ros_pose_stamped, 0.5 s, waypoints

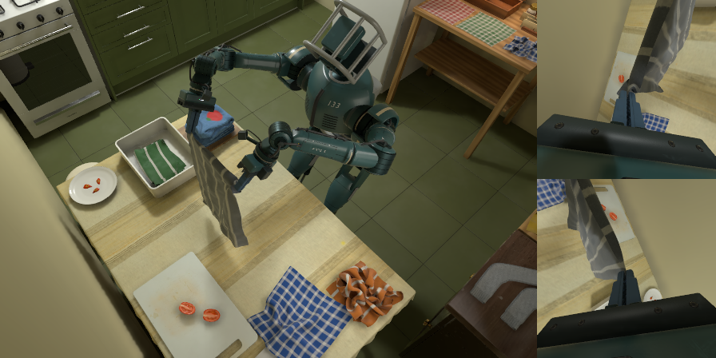R 615 -109 1219, 58 29 -76, 81 -19 55, 3. L 616 170 1216, 58 -15 -80, -81 -13 -57, 3. Base. Camera 958 734 2180, -36 -45 -82, -79 62 1
right_pose: {position: {x: 0.6151, y: -0.1090, z: 1.2186}, orientation: {x: 0.695, y: 0.630, z: 0.333, w: 0.093}}
right_gripper: {position: 0.0025}
left_pose: {position: {x: 0.6156, y: 0.1696, z: 1.2156}, orientation: {x: -0.699, y: 0.641, z: -0.278, w: 0.150}}
left_gripper: {position: 0.0026}
base: {forward: 0.0000, left: 0.0000, turn_left: 0.000}

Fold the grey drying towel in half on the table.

right_pose: {position: {x: 0.6144, y: -0.1100, z: 1.1698}, orientation: {x: 0.697, y: 0.634, z: 0.325, w: 0.082}}
right_gripper: {position: 0.0032}
left_pose: {position: {x: 0.6135, y: 0.1699, z: 1.1672}, orientation: {x: -0.700, y: 0.647, z: -0.268, w: 0.142}}
left_gripper: {position: 0.0029}
base: {forward: 0.0001, left: -0.0001, turn_left: 0.000}
